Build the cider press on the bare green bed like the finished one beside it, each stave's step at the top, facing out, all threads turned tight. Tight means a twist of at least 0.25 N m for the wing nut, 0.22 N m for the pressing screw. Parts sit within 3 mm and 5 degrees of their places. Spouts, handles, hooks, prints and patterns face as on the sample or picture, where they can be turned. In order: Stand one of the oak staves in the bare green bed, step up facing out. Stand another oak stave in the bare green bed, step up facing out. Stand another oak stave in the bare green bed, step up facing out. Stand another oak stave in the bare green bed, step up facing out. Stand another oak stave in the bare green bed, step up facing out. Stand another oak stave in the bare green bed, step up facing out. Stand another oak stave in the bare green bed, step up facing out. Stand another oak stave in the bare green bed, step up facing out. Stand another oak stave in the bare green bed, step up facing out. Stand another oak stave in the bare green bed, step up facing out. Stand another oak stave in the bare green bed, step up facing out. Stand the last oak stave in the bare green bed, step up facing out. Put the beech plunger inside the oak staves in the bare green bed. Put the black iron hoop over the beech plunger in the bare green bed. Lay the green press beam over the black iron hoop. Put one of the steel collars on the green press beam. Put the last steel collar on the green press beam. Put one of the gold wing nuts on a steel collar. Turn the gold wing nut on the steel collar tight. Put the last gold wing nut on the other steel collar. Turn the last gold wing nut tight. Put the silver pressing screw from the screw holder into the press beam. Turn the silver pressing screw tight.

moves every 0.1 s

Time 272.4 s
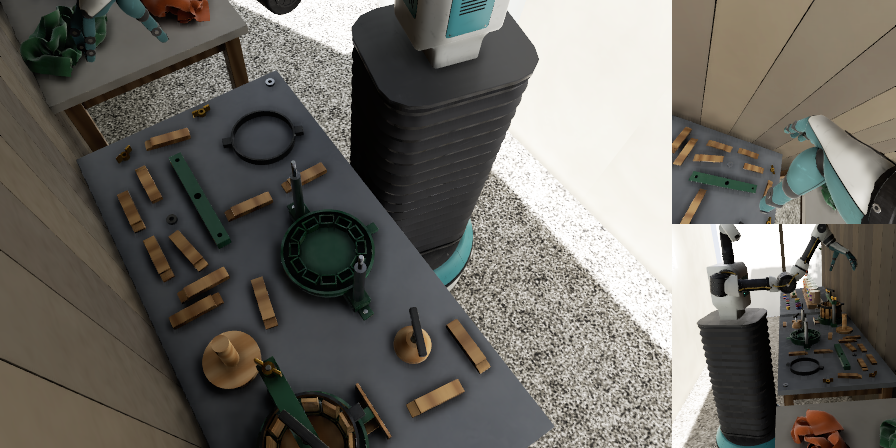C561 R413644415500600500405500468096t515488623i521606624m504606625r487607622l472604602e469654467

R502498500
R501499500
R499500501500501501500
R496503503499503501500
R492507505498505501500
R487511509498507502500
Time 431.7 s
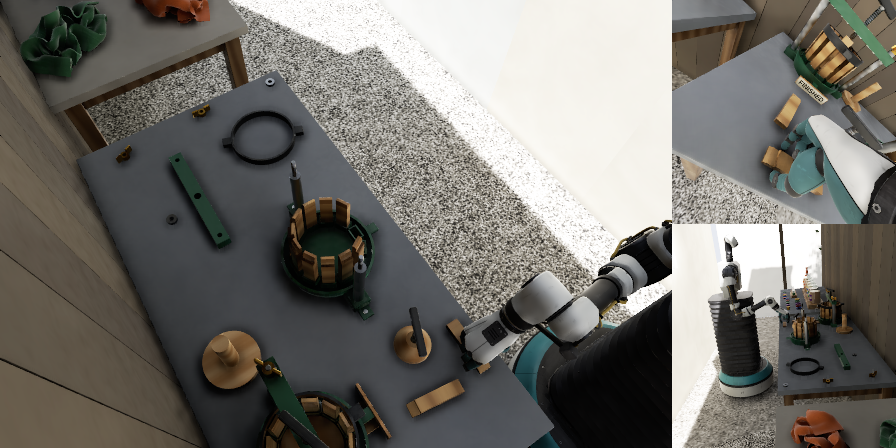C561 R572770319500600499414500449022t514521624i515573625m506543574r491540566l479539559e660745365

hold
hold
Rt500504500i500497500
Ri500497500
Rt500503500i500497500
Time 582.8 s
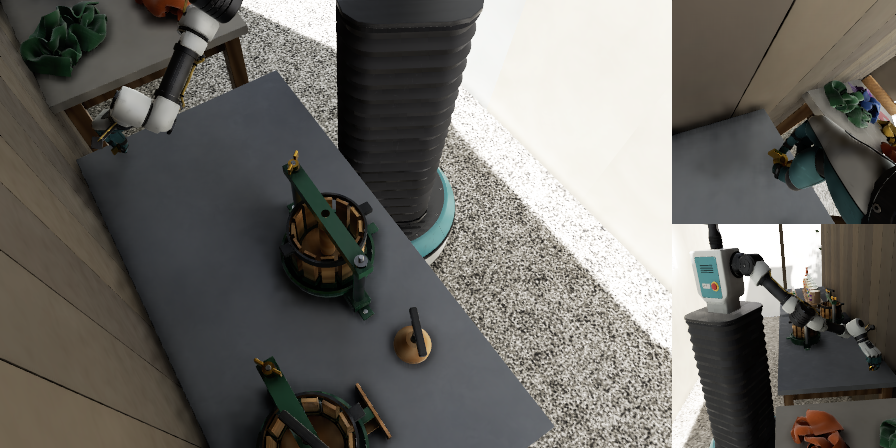C561 R359759452497600502412496547006t515532624i515562625m507545563r490543556l478542551e433683499

R528471476502486500500
R535468470502481500500
R539468469502480499500
R540469469502479499500
R540470469502479499500
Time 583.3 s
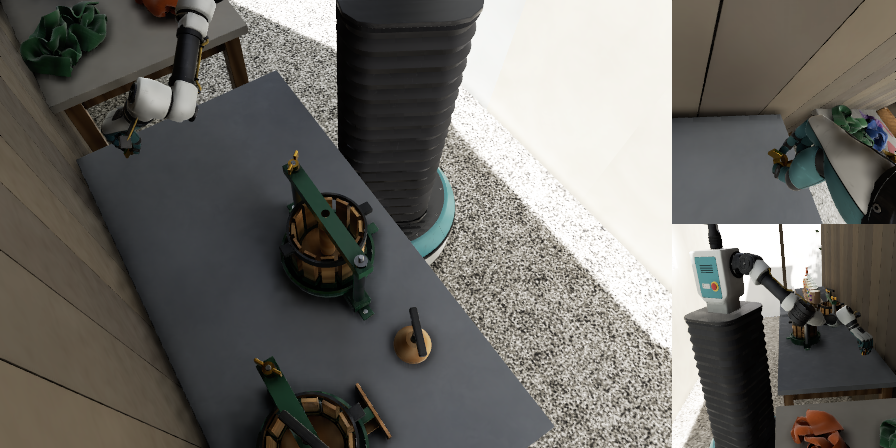C561 R374746439496600504402495520006t515532624i515562625m507545563r490543556l478542551e428677507

R540471470502478499500
R539471471502478499500
R539471472502479499500
R540470472502479499500
R540470472502479499500
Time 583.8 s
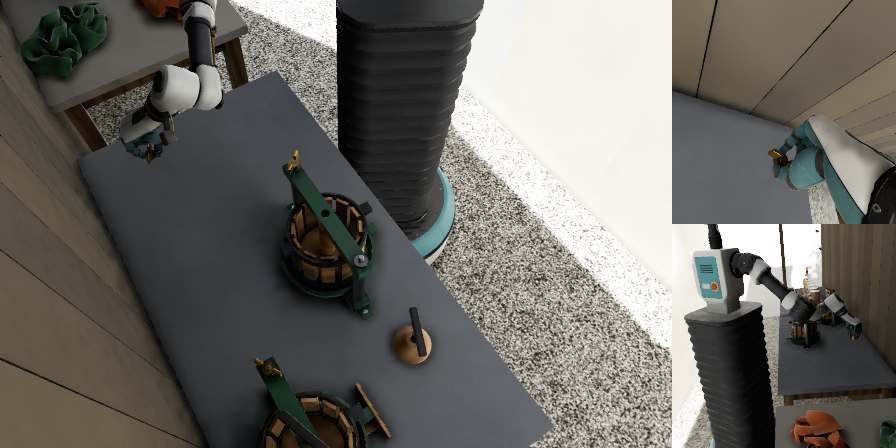C561 R391734427495600505401496487006t515532624i515562625m507545563r490543556l478542551e426675508

R541470472501478499500
R540470473501479499500
R539469473501478499500
R538469473502479499500
R538469473502479498500
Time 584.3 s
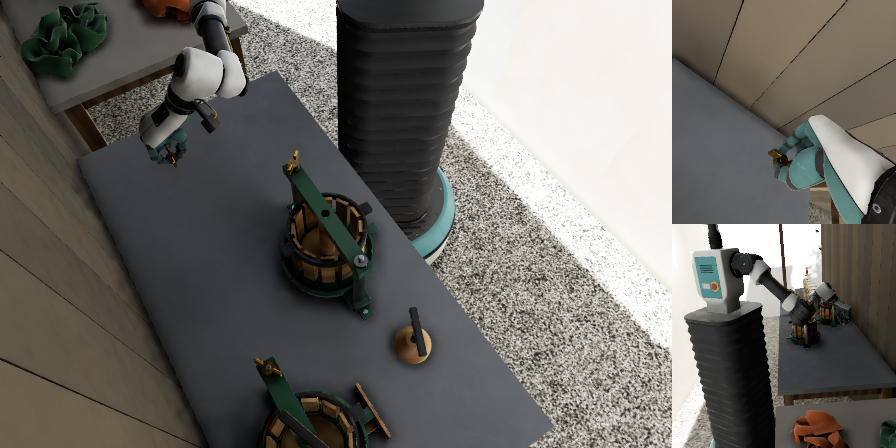C561 R410719414494600506412498453006t515532624i515562625m507545563r490543556l478542551e429679503

R537468473502480498500
R535469474502481499500
R528474478501486499500
R521481484501491499500
R511489492
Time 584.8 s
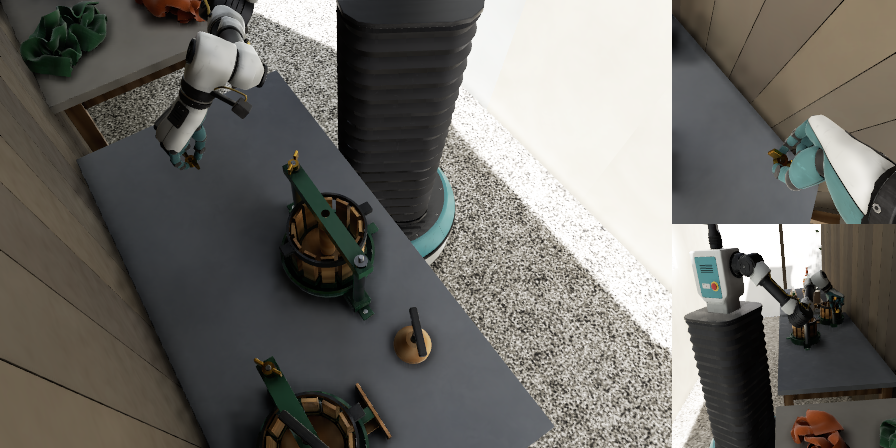C561 R426705402495600507430502429006t515532624i515562625m507545563r490543556l478542551e439687490

R505495497500499500500
hold
hold
hold
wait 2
R501499500
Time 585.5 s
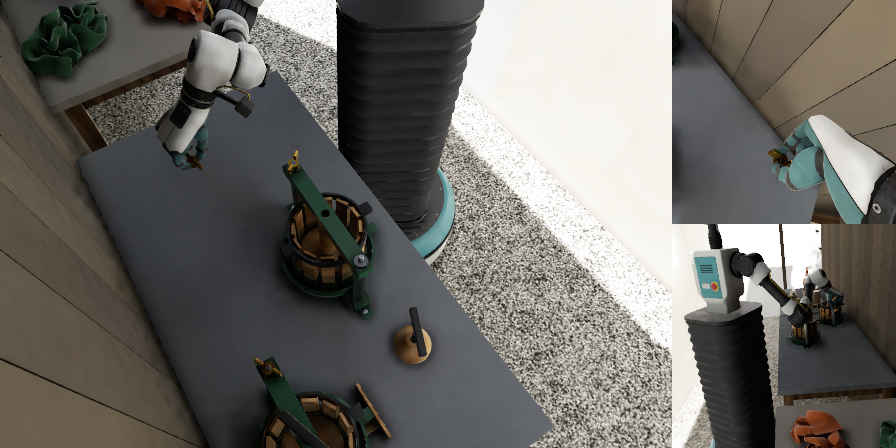C561 R427705401495600507431502428006t515532624i515562625m507545563r490543556l478542551e441688489

R501500500
hold
hold
hold
hold
B503505500
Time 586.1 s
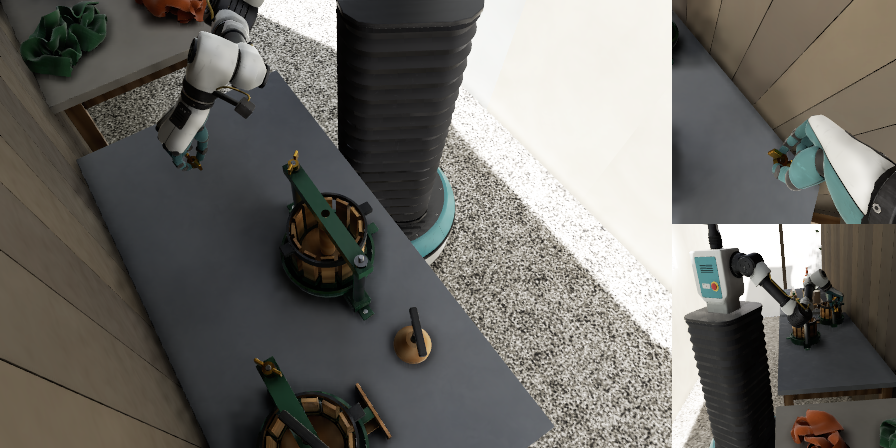C561 R427705401495600507431502428006t515532624i515562625m507545563r490543556l478542551e441689489

B508513500
B515523499
B520532499
Rt502512496m500500499 B526541499
B530548499
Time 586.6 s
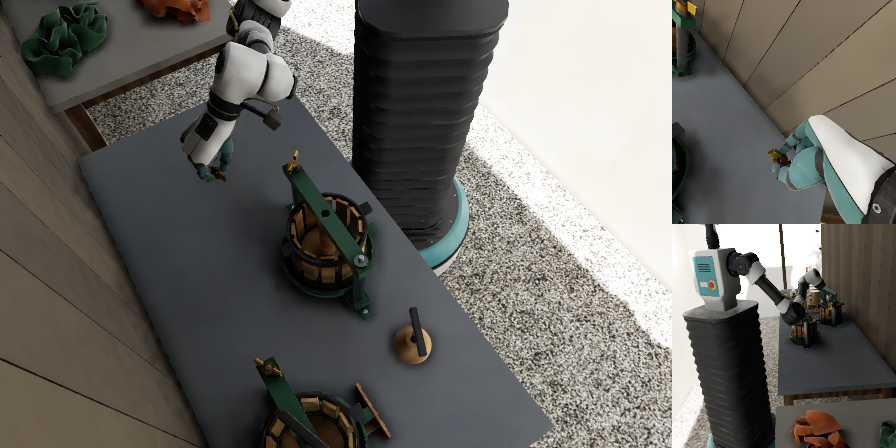C561 R440705394495600507431502428006t515532624i515562625m507545563r490543556l478542551e455689481

B534554498
B536557498
Rt501510497i501490497 B537559498
Rt501506499i501494499 B538561498
Rt501505499i501495499m500500502r500500501l501499501 B537559498
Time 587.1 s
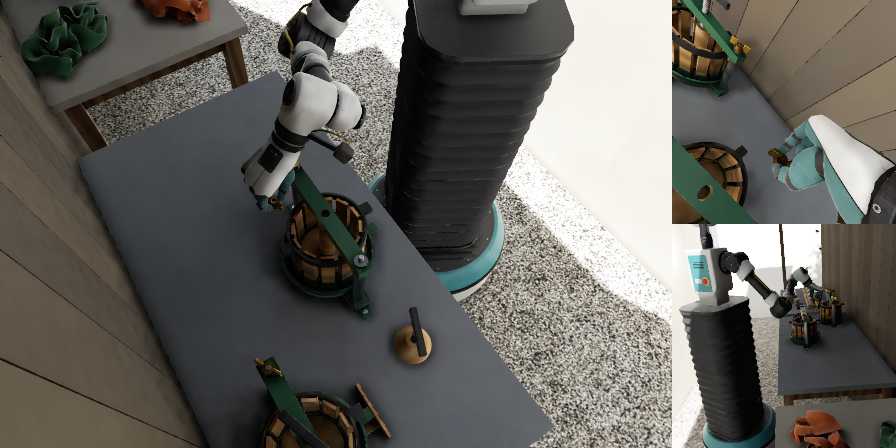C561 R469705377495600507430502429007t516532624i515563625m507545562r490543556l478542551e483689465

R501498500 B536557498
Rm500500503r500500502l501499502 B533552498
Rt500507498i501493498l500500501 B529547499
Rt500508498i501491498m499500500r499500500 B525540499
Rt500509497i501490497m500500499r500500499l500501499 B520532499
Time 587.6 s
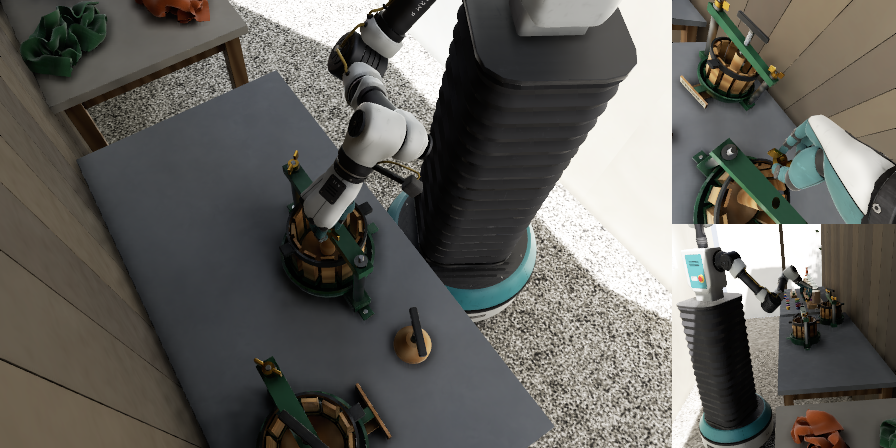C561 R495705362495600508430502429007t516532624i516563625m507545565r490542558l478541553e509688450

Rt500505499i500494499l500500499 B514522499
B508512500
Rm500500501r500500501l501499501
Ri501494498
hold
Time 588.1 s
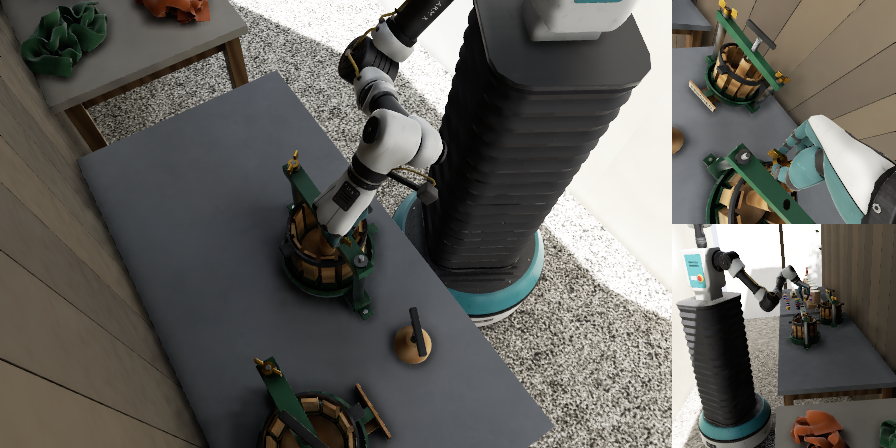C561 R500705358495600507430502429007t515531625i515563626m507545565r490542558l479541553e514688447

hold
hold
hold
hold
hold
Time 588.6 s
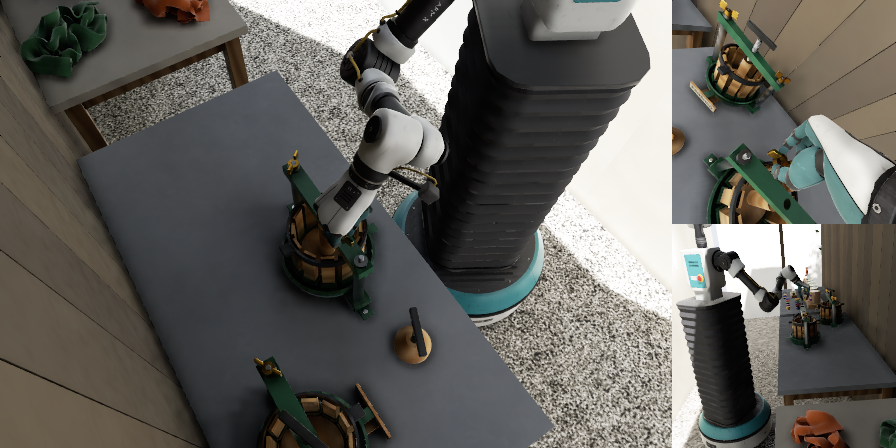C561 R501705358495600507430502429008t515531625i515562625m507545565r490542558l479541553e516689446

hold
Rt501508498i501494498
Rt501509498i501492498r500500499
R504497498t501510497i501491497m500500499l500501499
R509496495499499500500t501511497i502490497m500500498r500501498
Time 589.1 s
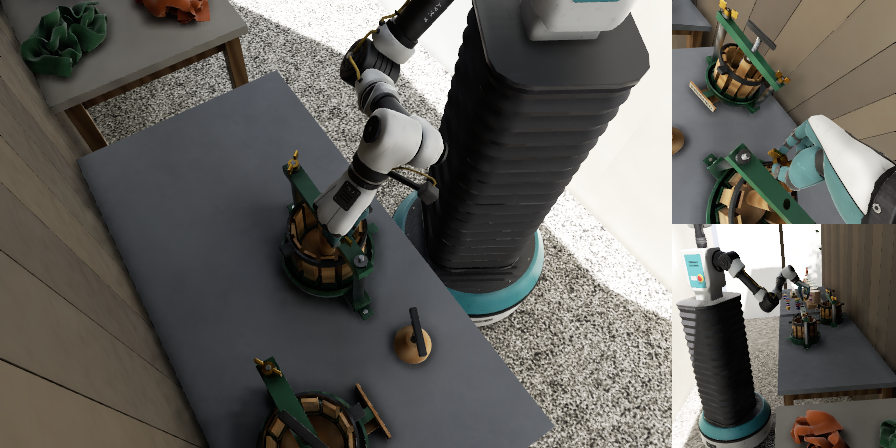C561 R501705358495600507430502429007t516532624i515562625m507545565r490542558l479541552e516689446

R516496491498497499500t501512496i502488496l500501499
R522497488496493499500t501512496i502488496l500500499
R522501487496492499500l500500499
R517509491497493499500
R509514495498496499500
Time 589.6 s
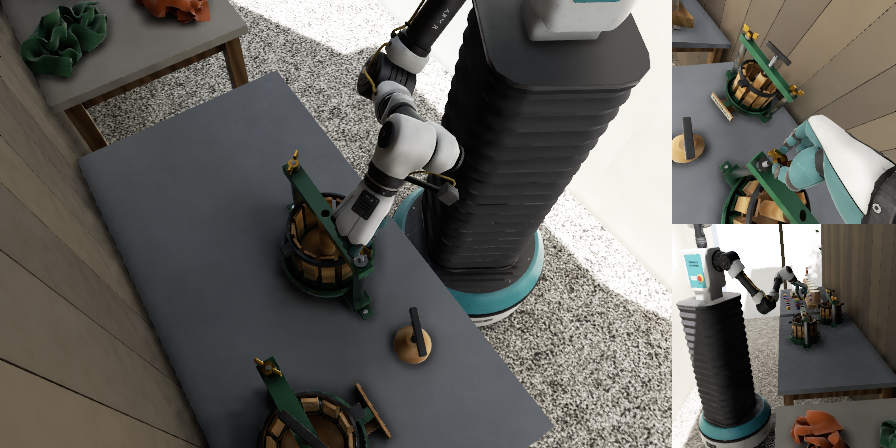C561 R509706353496600502436499423006t516532624i516562625m507545563r490543556l478542551e524694443

R504513499
R502509500
R501505500
R501503500t501508498i501492498
Rt500505499i500495499
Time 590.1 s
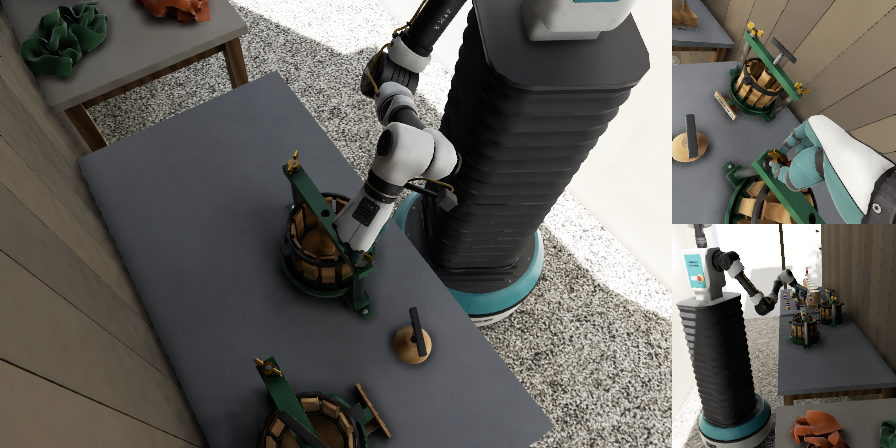C561 R509711353497600501438499422006t516532624i516562625m507545563r490543556l478542551e526696445

Rm500500501r500500501l501500501
Rm500500502r500499501
Rr500499502l501499502
hold
R502498500499500501500
R502499500
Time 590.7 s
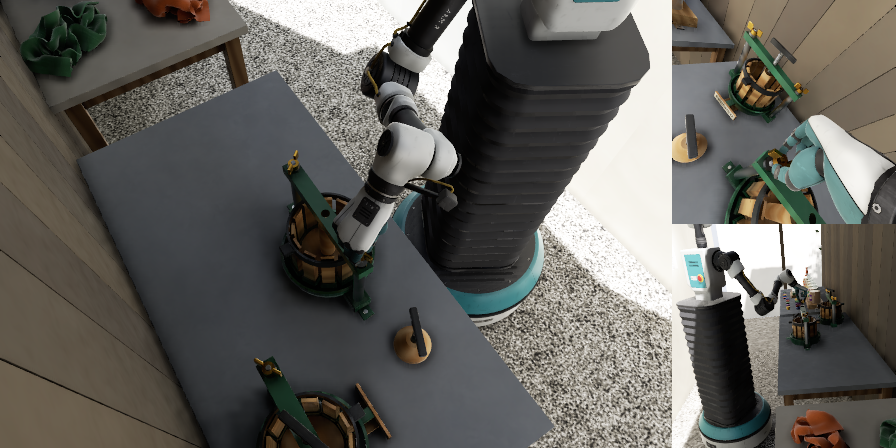C561 R509711353496600501438498422007t515531624i515563625m507545565r490542558l479541553e526696445

R503500501498500501500
R502500501499500501500
R502500501499500501500
R502501500499500501500
R502502500
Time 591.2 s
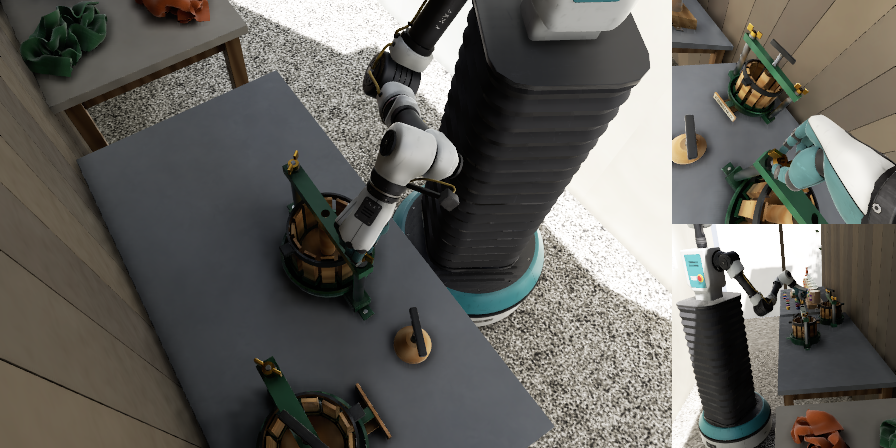C561 R510712353495600499438496422007t515531624i515563625m507545565r490542559l479541553e527697446

R501503500
hold
R501500500
hold
hold
R501500500m500500501
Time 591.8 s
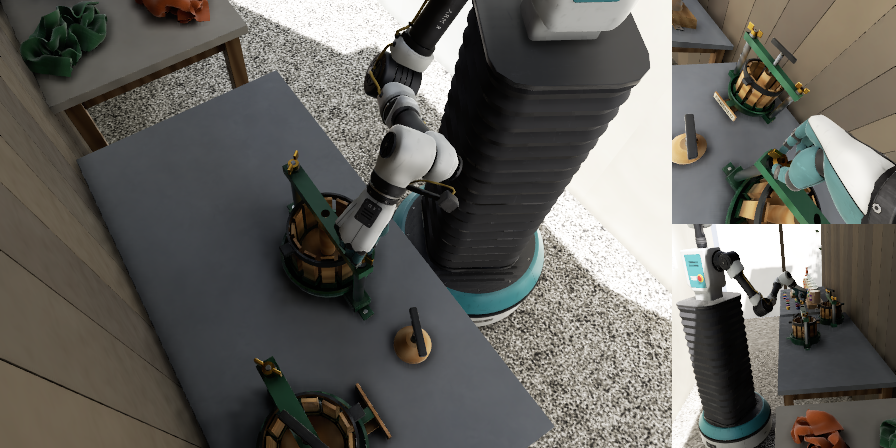C561 R510713353495600499438496422007t515531624i515563625m507545565r490542559l479541553e528697447

R501501500t500507498i501493498
R501503501i501492498r500500499
R501502501t500505499i501494499m500500499
R502501501500501500500t500502500i500498500m500500499r500500499
R503499501501502500500t500499500i500501500r500500501
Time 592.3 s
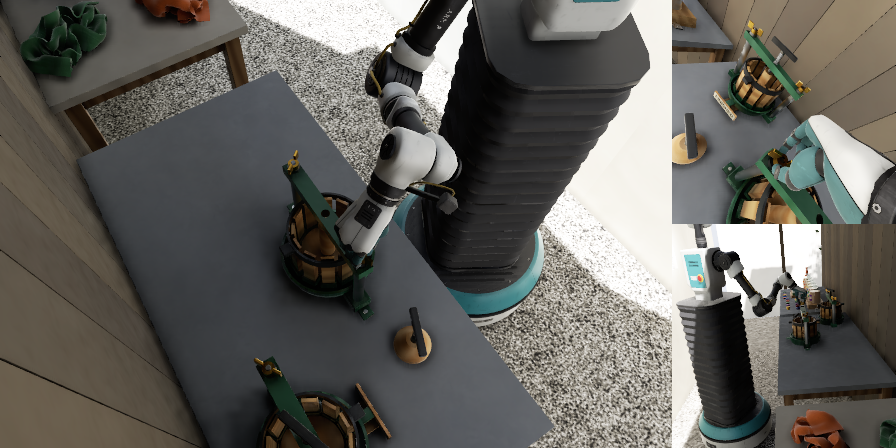C561 R510714353495600498437495422007t515531624i515563626m507544565r490542558l479541553e528698447

R503499501501504500500t501497500i500503500m500500501
R504498500501505499500t500494500i500505500
R504497500501506499500t500484500i500516499m500501503r500499503l500499502
R503496500501507499500t500485500i500517499m499501504r500498503l500499504
R501497501501507499500i500511500m499500506r500498504
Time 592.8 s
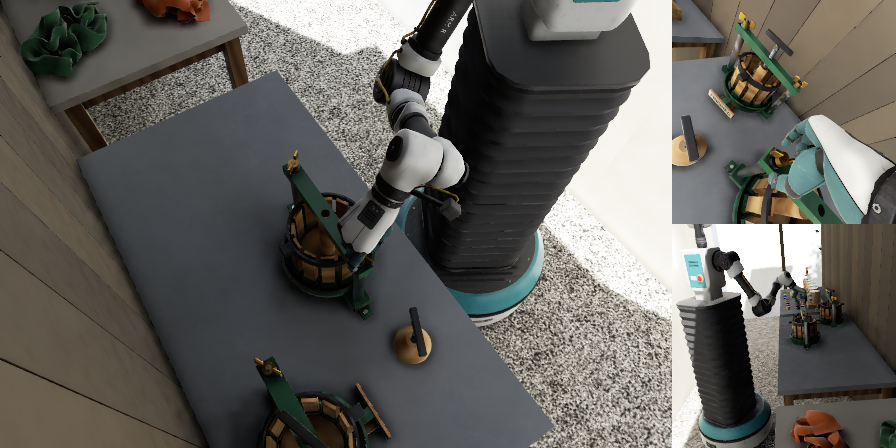C561 R511714353496600501430498429031t515516625i515581625m506545568r490540562l479540556e532699444

R499496502501507499500t500495500i500503500r500499503l500499504
R498497506501507500500i500499500m500499504l500500502
R497497509501506500500m500499503r500500502l500500502
R499497513501505500500
R501497516r500500502
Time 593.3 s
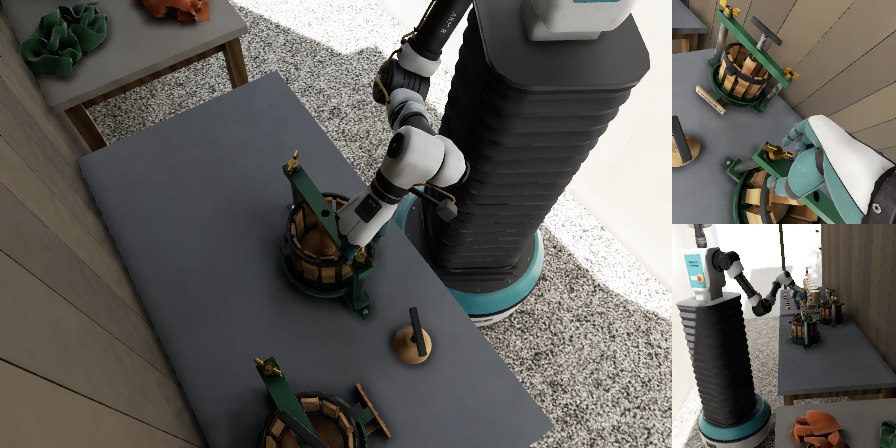C561 R510713357497600503423500436034t515513625i515581625m506544574r490540565l478539559e532699444

R504498518500502500500
R507498518
R515498515
R522499512i500497500
R528499501
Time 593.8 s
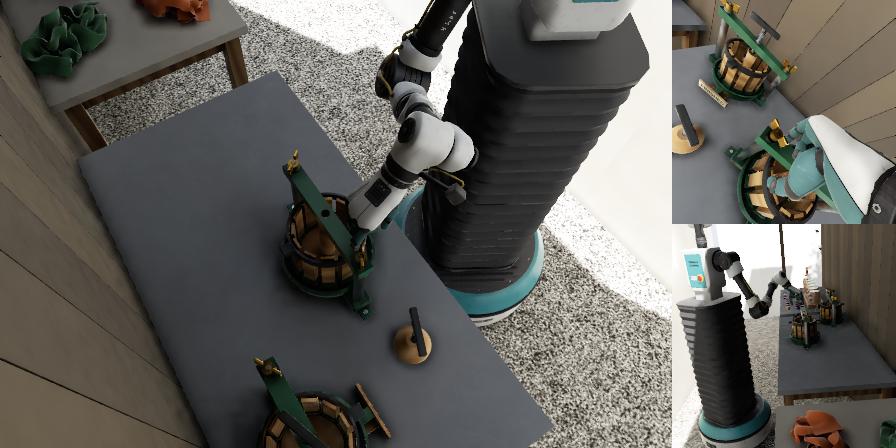C561 R515713364497600502422499437036t515513625i515584625m506544574r490540566l478539559e534701450

R528499489i500494500
R519499476
R505499469i501495500
R487500471
R474500481i501501500
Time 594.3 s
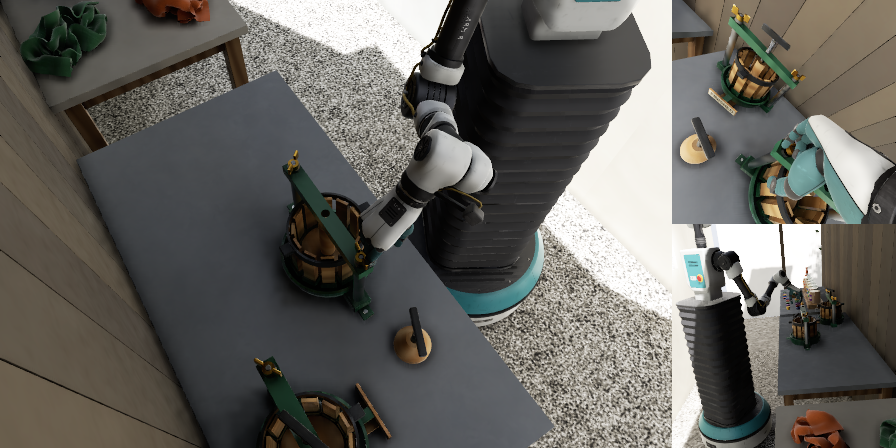C561 R518713353497600503422500437031t515513625i515576625m506544574r490540566l479539559e546703439

R470500500
R474499516i501504501
R489498529i500505501
R504498533500500500500
R521499526i499502500
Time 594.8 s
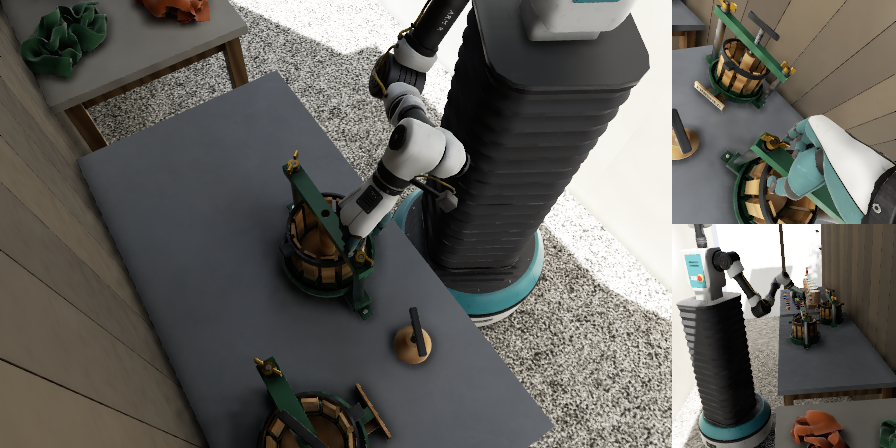C561 R511713362497600502423499437035t515513625i516583626m506544574r490540566l478539559e531699448

R530499513i499499499
R532499495i499497499
R526499480i500495500
R510499470i501494500
R495499468
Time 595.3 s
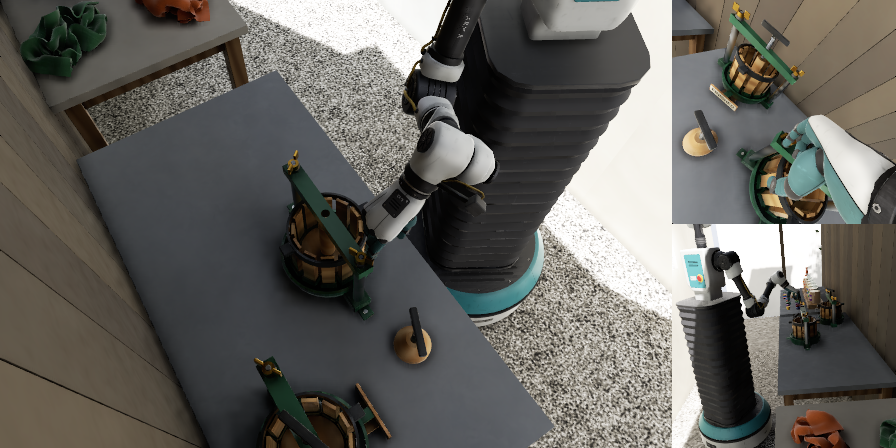C561 R521713358498600503422500437033t515513625i514580625m506544574r490540566l479539559e547704442

R478500477
R470500492
R471500510i500503500
R480499524i500504500
R498498531
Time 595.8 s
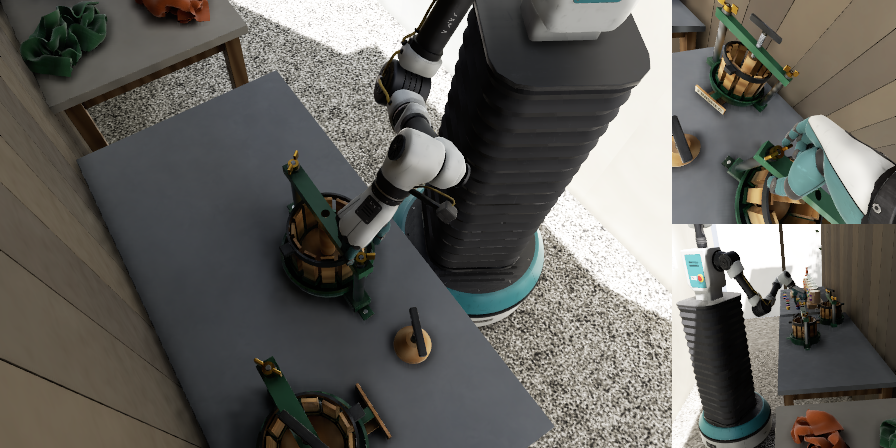C561 R509714357498600503423500437033t515513625i516580625m506544574r490540566l479539559e533699444

R514498530i499503500
R528498518
R533498504i499498500
R528499486i500495500
R518499473
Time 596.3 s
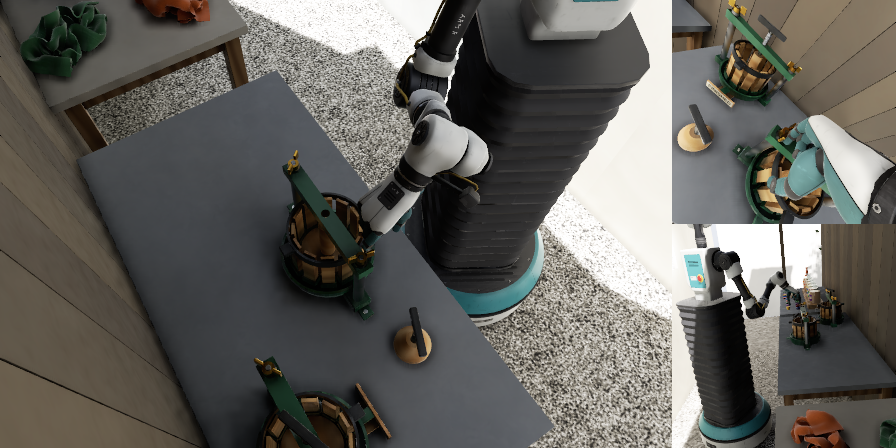C561 R520714361497600503422500437035t515513625i513582625m506544574r490540566l479539559e543704447

R500500468i502494501
R485500471
R472500486
R470500502
R477500519i500504500
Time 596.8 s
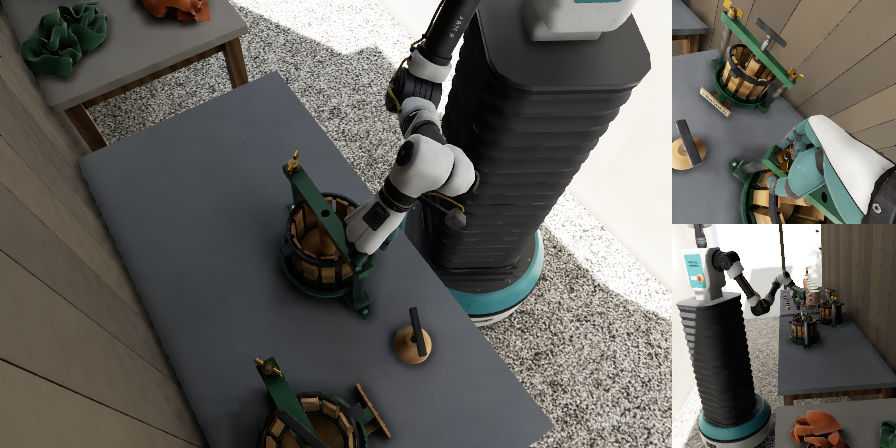C561 R512714354498600503423500437032t515513625i516576626m506544574r490540566l479539559e538701440

R490498530i499505500
R508498531
R522498525i499502499
R531499509i499499499
R532499493i499496499
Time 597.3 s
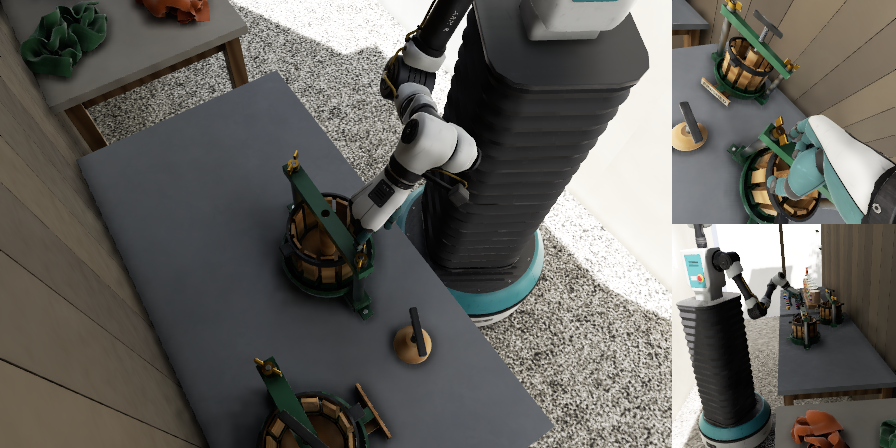C561 R517714364497600502422500437036t515513625i514586625m506544574r490540566l479539559e537702450

R522499477i500494500
R509499469i501494500
R491499470i502496501
R477500478
R470500496i502501501
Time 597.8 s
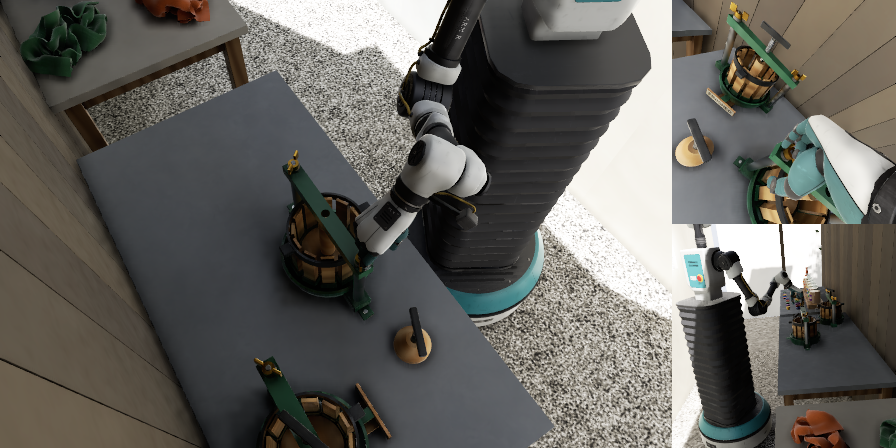C561 R516714352497600503423500437032t515513625i515576625m506544574r490540566l479539559e544702439

R472500511i501503500
R483499523i500504500
R496498527i499505500
R507497524
R513498517
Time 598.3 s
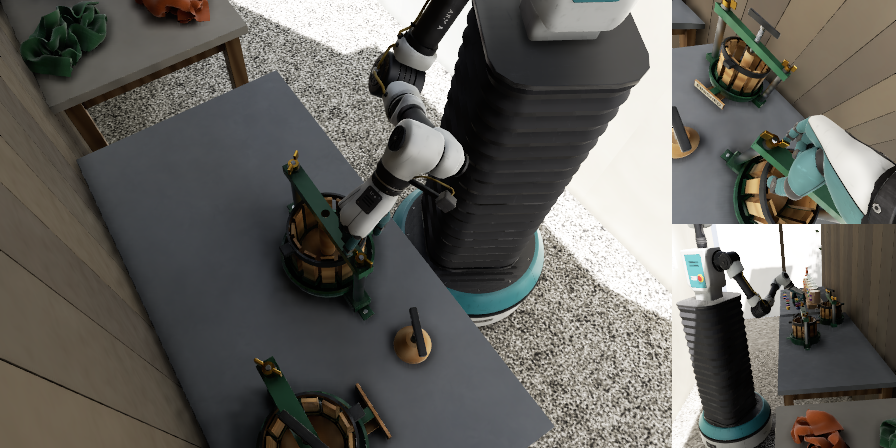C561 R511715362497600502423500437035t515513625i516584626m506544574r490540566l479539559e530699449

R514498510
R514499506i499496500
R512498503i499494500
R511499502i500491500
R509499501i501489500
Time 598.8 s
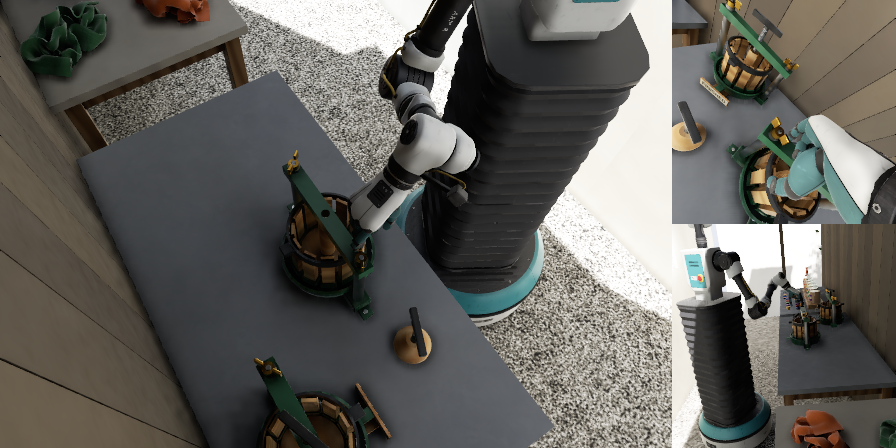C561 R515715364497600503422500437038t515513625i513589625m506544574r490540566l479539559e536702451

R508499500i502487500
Ri503485499
Ri503483499
R505498500i504482499
Ri504481499
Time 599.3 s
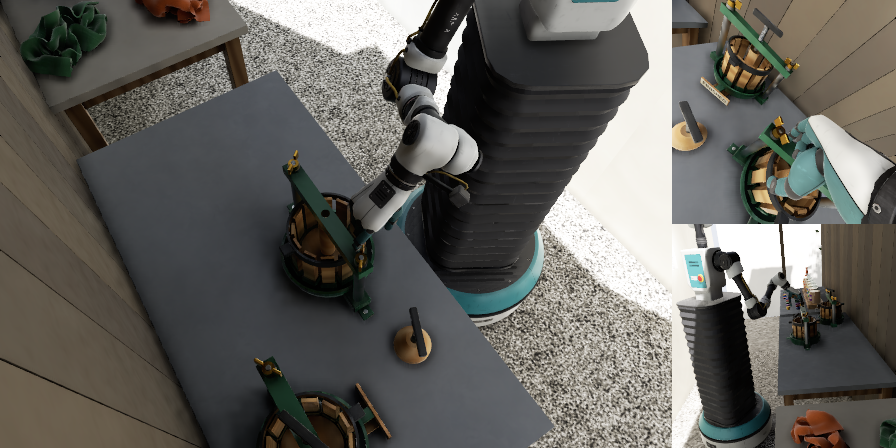C561 R516715364497600503422500437037t515513625i513588625m506544574r490540566l479539559e538703450

Ri504480499
Ri504479499
Ri504478499
Ri504477498
Ri504476498
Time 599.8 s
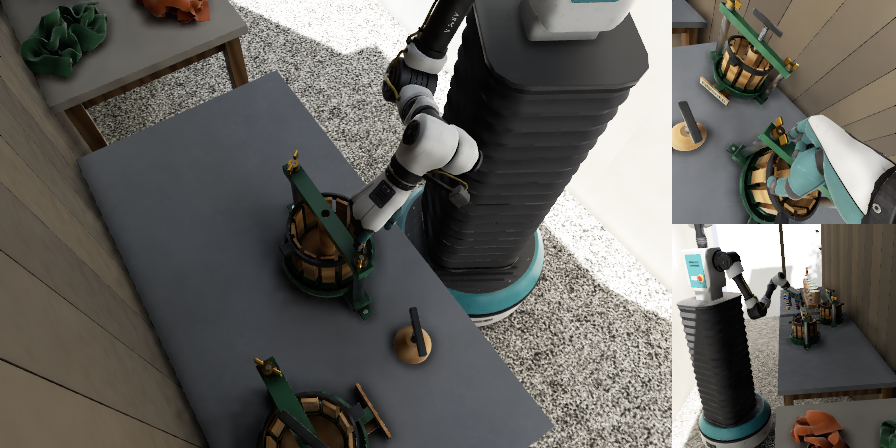C561 R516715364497600503422499438036t515513625i514585625m506544574r490540566l479539559e538703450

Ri503476497
R507498500i503475497
R508498499
R509498499i504475497
Ri504474497
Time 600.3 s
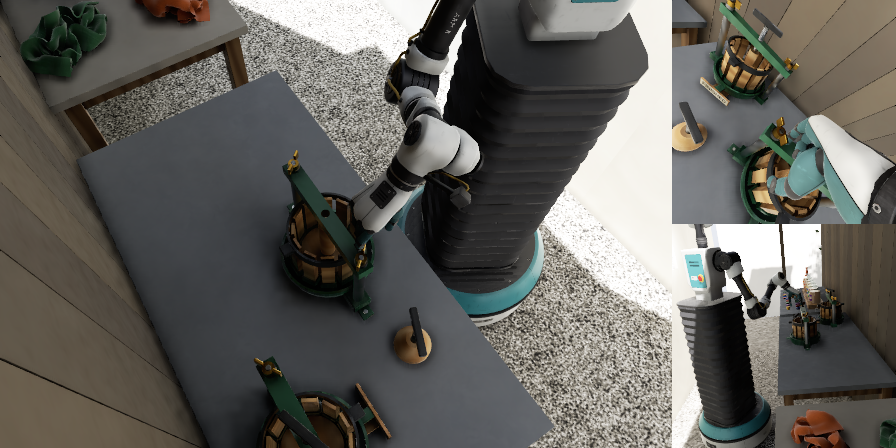C561 R516715364497600503422499438035t515513625i514584625m506544574r490540566l479539559e539703449

Ri505474496
Ri505473496
Ri505472496
hold
R506498500i505472495
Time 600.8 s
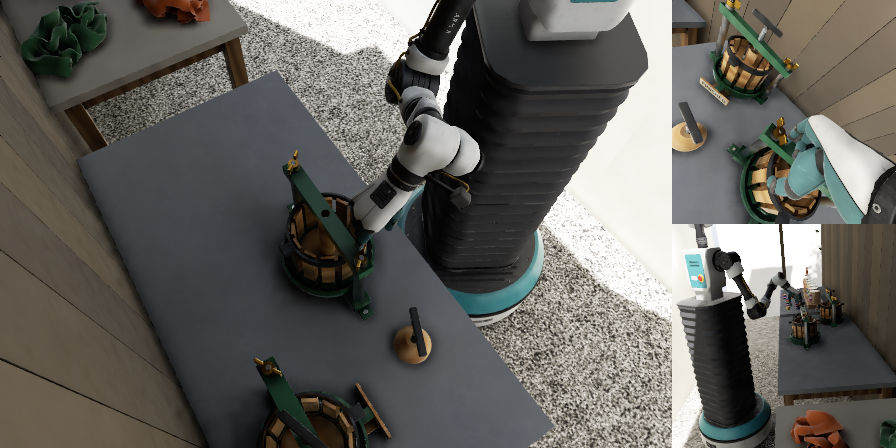C561 R516715364497600503422499438035t515513625i514583625m506544574r490540566l479539559e540703449

R501498501i505471495
R497497501
R495490501
R498482499
R502473496499500500500i502483496
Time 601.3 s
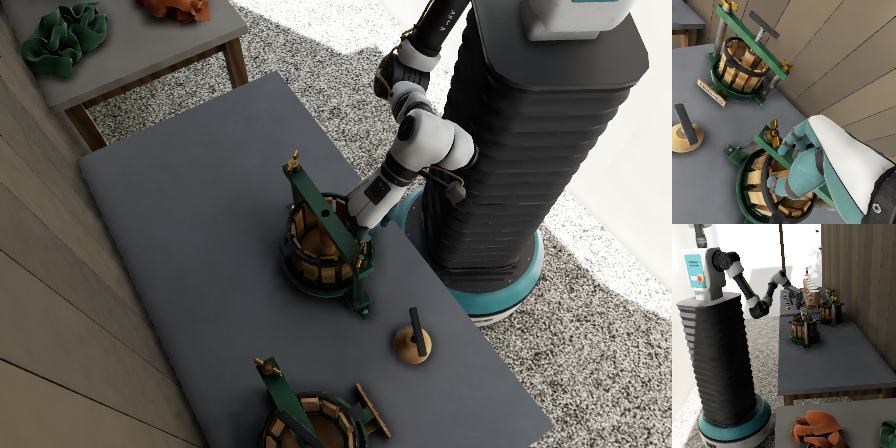C561 R514711364498600503422500437022t515513625i519557621m506544574r490540566l479539559e533701450

R507472489499502500500t500506500i499496501
R514486477499509500500t500511500i497509504
R521502465498515501500t500502500i497510504
R528516458498518501500t501511498i499500500m500500499r500501499l500500499
R531522456498519502500t500505500i499505501m501500500r500501500l501500500
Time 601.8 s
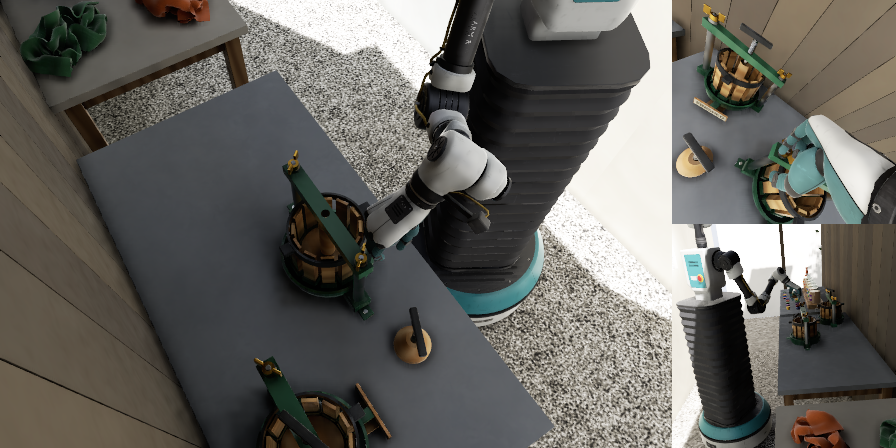C561 R522709350497600501411498454014t516523624i516561625m506544574r490540566l478539559e552702432

R531528458498519502500m501500500
R529533460498518503500m500500501l500500501
R525539464498516502500i499502500
R522542469498514502500
R518542475498512501500
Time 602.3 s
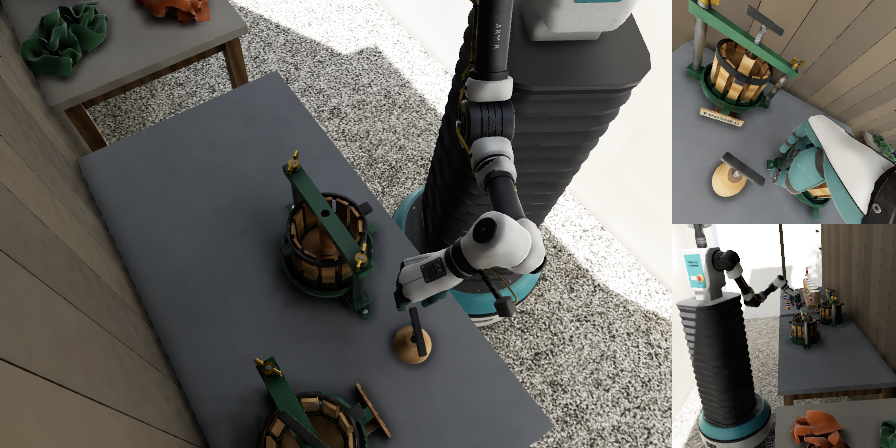C561 R535727332494600499402494480015t515525625i515567625m506544575r490541566l479539560e571697417

R514538482499509501500
R508530489499505501500
R505521495
R502512499
R501506501500500500500
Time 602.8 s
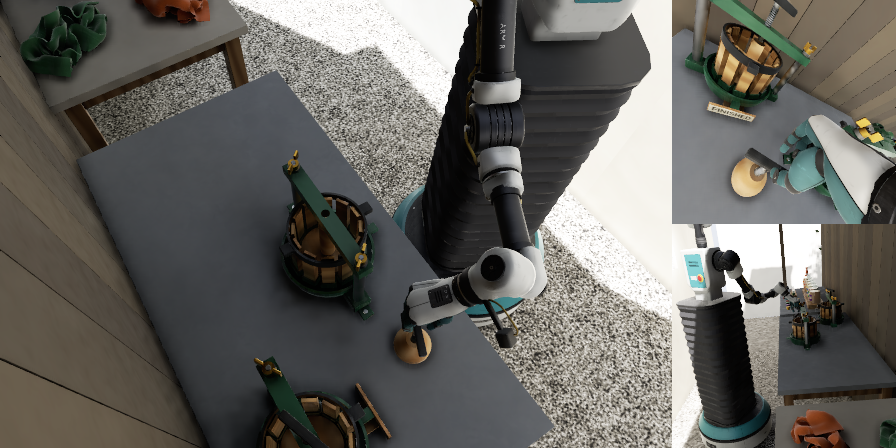C561 R538740327493600499401493486015t515525625i515567625m506544575r490541566l478539560e574693412

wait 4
R501498501
hold
R501498502
hold
hold
hold
R502503501
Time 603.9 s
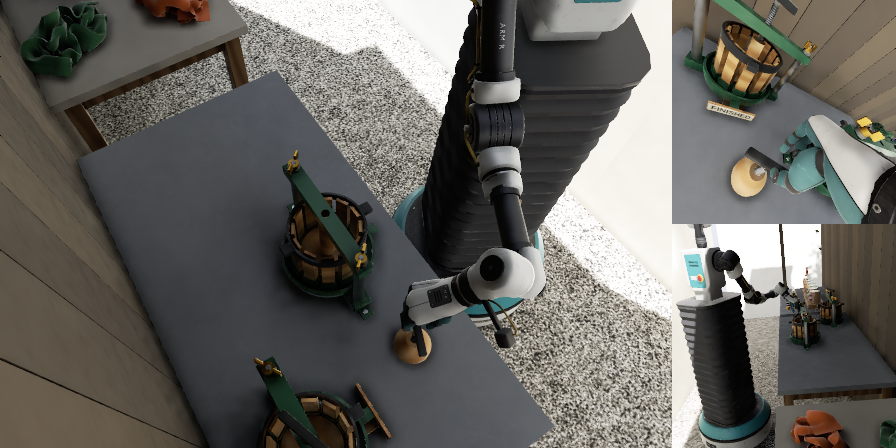C561 R537740328493600499401493486015t515525625i515567625m506544575r490541566l478539560e574693412

R502508501
R502512501
R501512501
R501511501
R501509501
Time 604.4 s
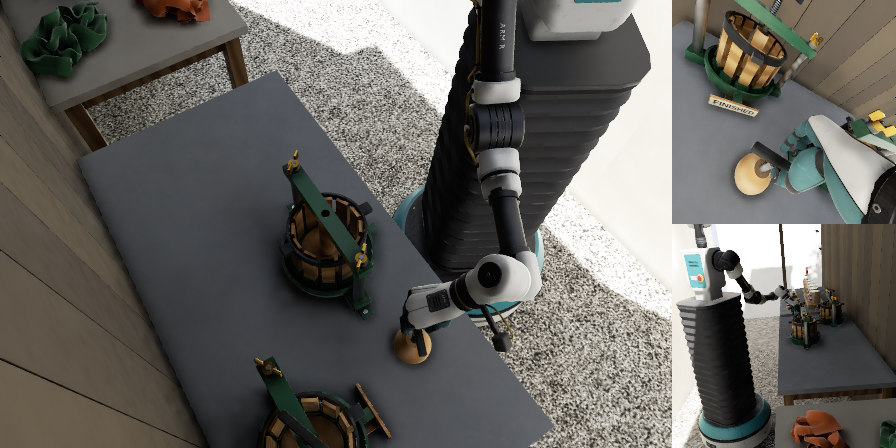C561 R538746328493600499401493486015t515525625i515567625m506544575r490541566l478539560e574693412

R501505501
hold
hold
Rt500507500i500495500
hold
Ri501495500
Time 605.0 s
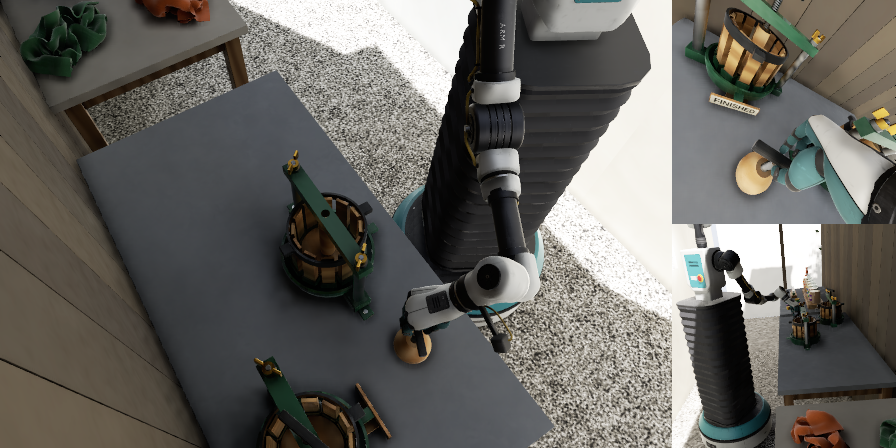C561 R538748328493600499401493486008t515530625i515564626m506544575r490541566l478539560e574693412

Rt500506500i501495500
Rt500505500i501495500
Rt500501499i500499499
Rt500511496i501489496m500500498r500500499l500500499
Rt502521491i503479491m500500497r500500497l501500497
